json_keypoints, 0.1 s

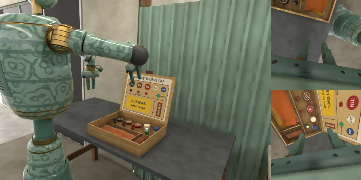R 500 -238 393, 33 2 -94, 94 8 33, 61. L 349 44 314, 1 -1 -100, -100 -10 -1, 32. Base. Camera -371 -969 599, 74 63 -23, 65 -76 4
{"right": {"points": [460.3, -240.3, 506.7, 462.0, -241.4, 380.1, 537.8, -235.1, 406.8]}, "left": {"points": [348.4, 44.9, 433.7, 323.4, 41.7, 313.5, 374.7, 46.6, 313.8]}, "base": [0.0, 0.0, 0.000]}

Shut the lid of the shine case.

{"right": {"points": [485.3, -232.1, 520.8, 499.5, -231.4, 395.0, 572.3, -225.5, 429.1]}, "left": {"points": [339.0, 74.6, 430.7, 312.8, 71.7, 310.5, 366.4, 76.9, 310.8]}}
